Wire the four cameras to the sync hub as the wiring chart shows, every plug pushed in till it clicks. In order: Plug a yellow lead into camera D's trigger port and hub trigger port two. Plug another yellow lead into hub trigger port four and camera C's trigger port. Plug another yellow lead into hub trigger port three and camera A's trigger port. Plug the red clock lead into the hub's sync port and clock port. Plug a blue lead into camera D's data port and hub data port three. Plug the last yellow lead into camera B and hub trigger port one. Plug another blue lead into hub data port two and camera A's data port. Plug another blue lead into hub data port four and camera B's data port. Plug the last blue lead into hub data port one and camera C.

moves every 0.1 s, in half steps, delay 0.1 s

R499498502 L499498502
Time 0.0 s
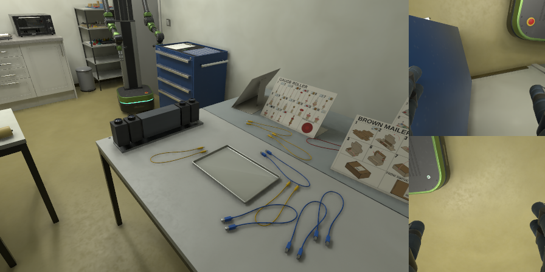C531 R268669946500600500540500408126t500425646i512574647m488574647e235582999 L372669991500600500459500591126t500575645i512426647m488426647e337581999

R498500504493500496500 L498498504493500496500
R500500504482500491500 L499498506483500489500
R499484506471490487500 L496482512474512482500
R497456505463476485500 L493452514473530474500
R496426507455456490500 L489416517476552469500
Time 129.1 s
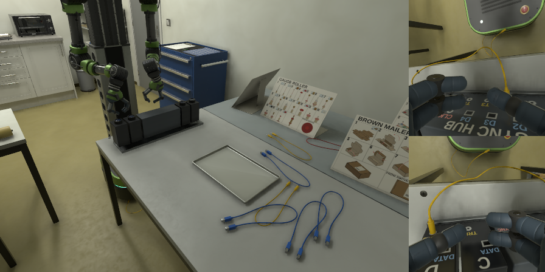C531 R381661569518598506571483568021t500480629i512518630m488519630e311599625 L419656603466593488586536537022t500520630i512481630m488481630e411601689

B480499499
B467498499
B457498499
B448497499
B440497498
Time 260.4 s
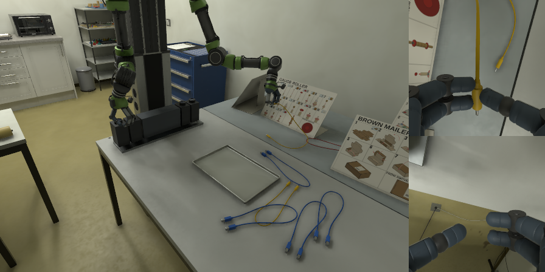C531 R406644496513595473588476458021t500480629i512518631m488519631e392592587 L606643579529595491433513427005t500511628i512490630m488490631e519587623

R454540485496546495500 L404372503448504487500
R471526489497530498500 L386362495452512485500
L377354487454520482500
R494504498 L376348481456528476500
L380342476456534469500
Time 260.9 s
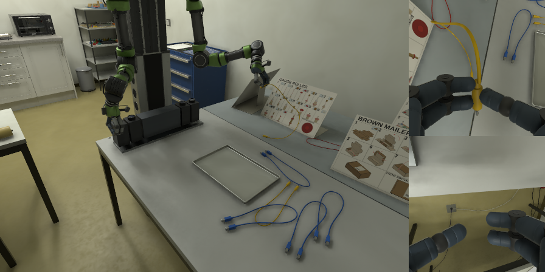C531 R397652493507594468570472434021t500480629i512518631m488519631e395592585 L588619579537583459432494427005t500511628i512490630m488490631e495593632

L383346468453540466500
L384354457448544466500
L380372444447546477500
L375392434449548489500
L370414430454550502500
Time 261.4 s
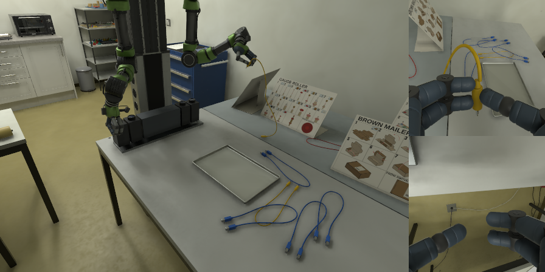C531 R396652492507594468569472434021t500480629i512518631m488519631e395592584 L559582569535550421411491455005t500511628i512490630m488490631e479593635

L369428429461550509500
L367438432473554508500
L365444434480556501500
L365454431485560494500
L368464424487560491500
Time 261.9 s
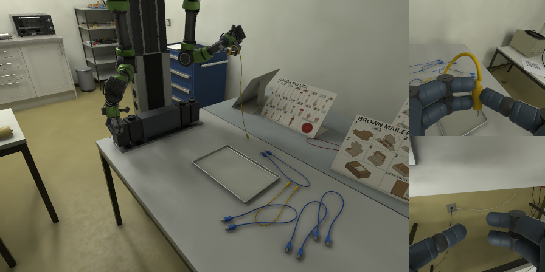C531 R396652492507594468569472434021t500480629i512518631m488519631e395592584 L530565554501528404402482494005t500511628i512490630m488490631e476593638

L368478414490562493500
L366492405494562498500
L362502400500560507500
L360506401506556512500
L355506407514550515500
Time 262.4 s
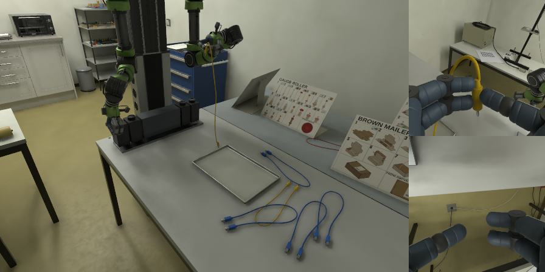C531 R397652492507594468570472434021t500480629i512518631m488519631e395592584 L499561535459523412409486539004t500511628i512490630m488490631e488594632

R499498502 L355502414521544515500
L356496423524542512500
L362492429524540507500
L372488439519536504500
L385486448513532502500
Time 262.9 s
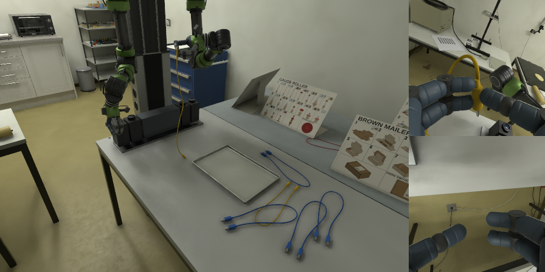C531 R396652492507594468569472434021t500480629i512518631m488519631e395592584 L471561518432527432427472562004t500511628i512490630m488490631e494591613

L400488454509528501500
L413490460507524500500
L428492464506520502500
L439494469506516502500
L451494473506512502500
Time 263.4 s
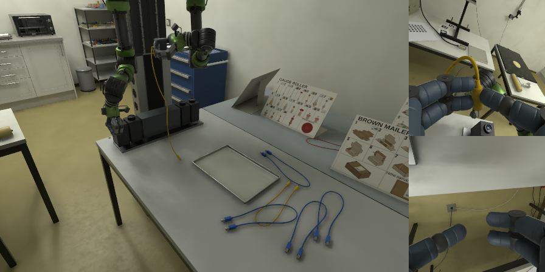C531 R396652492507594468569472434021t500480629i512518631m488519631e395592585 L446559506418532453444465575004t500511628i512490630m488490631e492586596

L462496478504508501500
L476496485503504500500
L489498495
hold
L499498504500500500500
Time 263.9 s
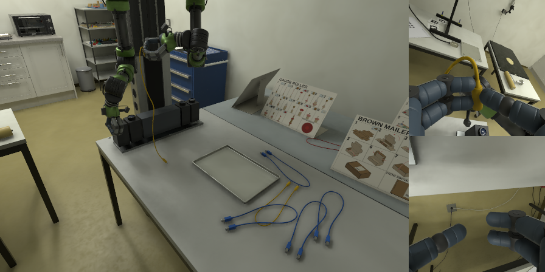C531 R396652492507594468569472434021t500480629i512518631m488519631e395592585 L438559501415533460449462577004t500511628i512490630m488490631e490582589

hold
hold
hold
L502500504
R502498504 L504498505
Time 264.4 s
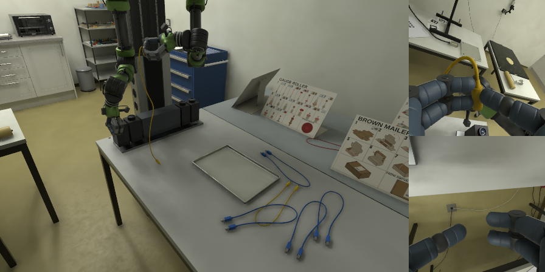C531 R396652492507594468569472434021t500480629i512518631m488519631e395592585 L438559501415533460449462577004t500511628i512490630m488490631e490582589

hold
hold
hold
hold
hold
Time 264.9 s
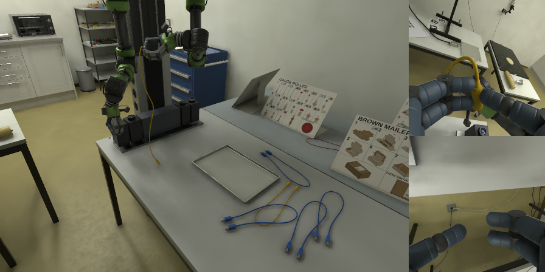C531 R397652492507594468569472434021t500480629i512518631m488519631e395592585 L438559502415533460449462577004t500511628i512490630m488490631e490583589

hold
hold
L514506515492494494500
L530514526483486486500
L554524538470476474500
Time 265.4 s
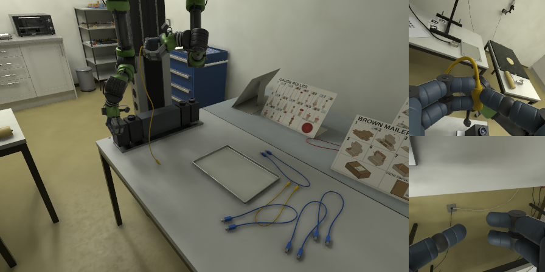C531 R397652492507594468569472434021t500480629i512518631m488519631e395592585 L438559502415534459448463577004t500511628i512490630m488490631e490583590

L575528543459468464500
L595532550448462456500
L610534556440462450500
L618534562437466448500
L621532564435474447500
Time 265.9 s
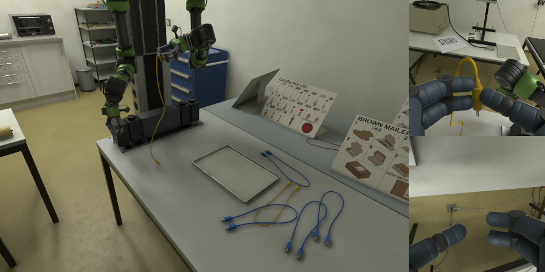C531 R397652493507594468569472434021t500480629i512518631m488519631e395592585 L456566510439535429426504567004t500511628i512490630m488490631e491591610

L622532567439482447500
L620534566441488448500
L619536567446494445500t500496499i500503499
L618540569451496441500m500502499
L612540570457498436500t500501504i500501502m500501502
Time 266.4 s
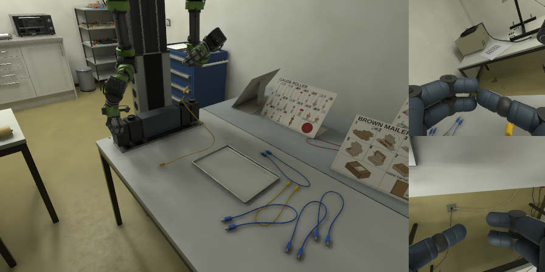C531 R397652493507594468569472434021t500480629i512518631m488519631e395592585 L483573524460516410431560541000t500508626i512493628m488494629e486594636

L577530550473498452500t500499503i500502502m500502502
Lt500498503
Lt500499500i500501500m500501500
Lt500497498i500503499m500503499
L500500500t500494496i500505497m500505497
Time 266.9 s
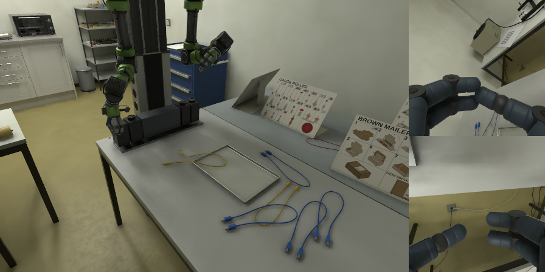C531 R397652493507594468569472434021t500480629i512518631m488519631e395592585 L499578533465510407453584526000t500506630i512495630m488495631e479593643

hold
Lt500498499i500502499m500502499
L498498503t500500501i500500501m500501500
hold
Li500501500
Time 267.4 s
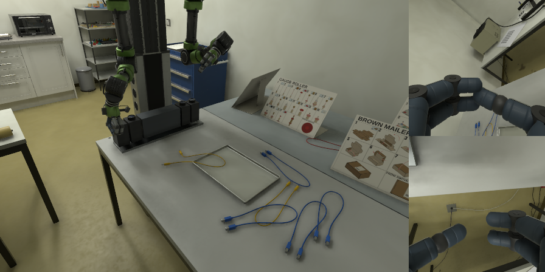C531 R397652493507594468569472434021t500480629i512518631m488519631e395592585 L499578533465510407453584526000t500505629i512497630m488497630e479593643

Lm500501500
Li500501499
Lm500500499
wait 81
R499506502e500506500 L500506503e500506500
R499518502e500518500 L500518503e500520500
R499530502e500532500 L500530503e500532500
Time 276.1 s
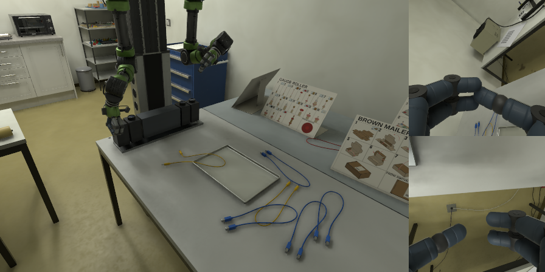C531 R397652493507594468569472434021t500480629i512518631m488519631e395593585 L499578533465510407453584526000t500505629i512496630m488496630e479593643

R499532502e500534500 L499532502e501536498
R499520502e500524500 L499522502e501524498
L499508502
hold
R500500503
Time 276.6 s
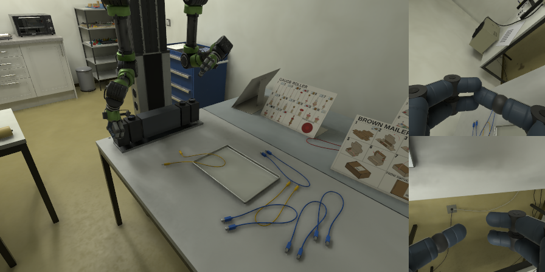C531 R397658493507594468569472434021t500480629i512518631m488519631e395598585 L499584533465510407453584526000t500505629i512496630m488496630e479599643

hold
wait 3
L492512501505492496500i500500499
L484528501510482493500t500505500i500495500m500495500
L477554498521468488500t500511500i500489500m500489500
L473576493530454485500t500513500i500489500m500486500
